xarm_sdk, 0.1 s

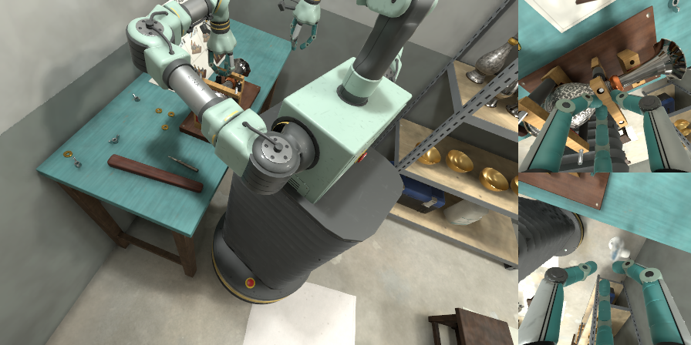R 382 -342 1030, 0 0 -100, 21 -98 0, 27, tips 0 -22 147, 18 11 147, -18 10 147. L 477 -73 955, -10 -12 -99, 48 -87 5, 9, tips 0 18 147, 6 -8 143, -5 -8 143. Base. Camera -83 478 1522, 27 -50 -83, -71 -68 18
right.set_servo_cartesian([382.5, -342.3, 1030.3, 179.9, -0.1, 12.3])
right.set_gripper_position(160)
right.move_thumb(0.0, -21.5, 146.9)
right.move_index(18.4, 11.1, 147.0)
right.move_middle(-18.2, 10.4, 146.9)
left.set_servo_cartesian([477.4, -72.9, 955.0, 176.8, 8.3, 28.4])
left.set_gripper_position(54)
left.move_thumb(0.0, 17.8, 146.7)
left.move_index(5.8, -8.1, 143.0)
left.move_middle(-4.7, -8.4, 142.8)
base.move(0.0, 0.0, 0.0)

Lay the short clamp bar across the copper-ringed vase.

right.set_gripper_position(159)
right.move_index(18.3, 11.1, 147.1)
right.move_middle(-18.1, 10.4, 147.0)
left.set_servo_cartesian([477.7, -72.3, 948.7, 176.9, 8.3, 40.4])
left.set_gripper_position(0)
left.move_thumb(0.0, -5.3, 134.5)
left.move_index(-10.4, 5.8, 129.1)
left.move_middle(11.8, 6.8, 128.1)
base.move(-0.1, 0.1, 0.0)
